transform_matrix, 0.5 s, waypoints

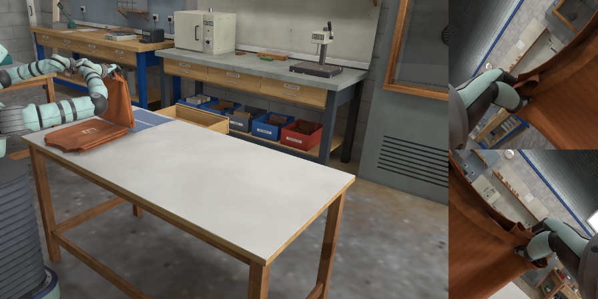R 737 -112 1105, 64 0 -77, 77 0 64, 2, tips 14 32 104, 18 46 105, 6 46 105. L 743 95 1106, 64 1 -77, -77 0 -64, 2, tips 14 -35 103, 17 -49 105, 2 -48 105. Base. Camera -620 -1580 1575, 78 48 -40, 53 -85 3
right matrix: -0.002 0.770 0.638 0.737 1.000 0.000 0.004 -0.112 0.003 0.638 -0.770 1.105; gripper: 0.002; thumb: 0.014 0.032 0.104; index: 0.018 0.046 0.105; middle: 0.006 0.046 0.105
left matrix: 0.003 -0.766 0.642 0.743 -1.000 0.001 0.005 0.095 -0.004 -0.642 -0.766 1.106; gripper: 0.002; thumb: 0.014 -0.035 0.103; index: 0.017 -0.049 0.105; middle: 0.002 -0.048 0.105
base: 0.000 0.000 0.000

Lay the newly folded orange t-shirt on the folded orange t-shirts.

right matrix: 0.001 0.568 0.823 0.578 1.000 0.002 -0.003 -0.113 -0.003 0.823 -0.568 0.990; gripper: 0.000; thumb: 0.018 0.065 0.084; index: 0.016 0.024 0.092; middle: 0.005 0.033 0.098
left matrix: -0.002 -0.565 0.825 0.584 -1.000 0.002 -0.001 0.095 -0.001 -0.825 -0.565 0.991; gripper: 0.000; thumb: 0.018 -0.065 0.084; index: 0.016 -0.024 0.092; middle: 0.004 -0.037 0.099
